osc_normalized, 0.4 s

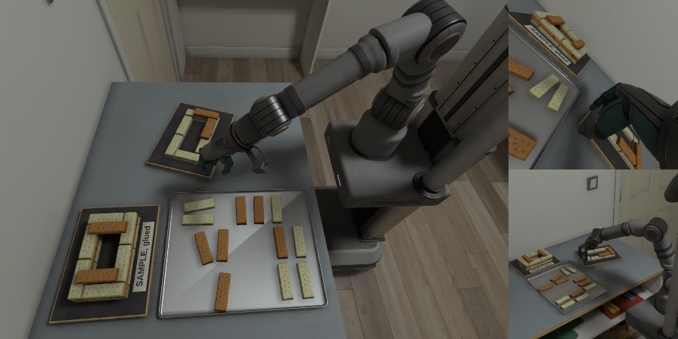R 538 162 80, 3 -1 -100, 99 -10 4, 19, tips 12 17 105, 13 61 106, 6 37 62. Base. Camera 498 519 631, -8 -55 -83, -100 6 6

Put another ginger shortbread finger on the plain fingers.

[-0.270, 0.290, -0.184, 0.001, 0.007, 0.114, 0.53, 0.000, 0.000, 0.000, 0.000, 0.000, 0.000, 0.000, 0.000, 0.000, 0.000, 0.000, 0.000]
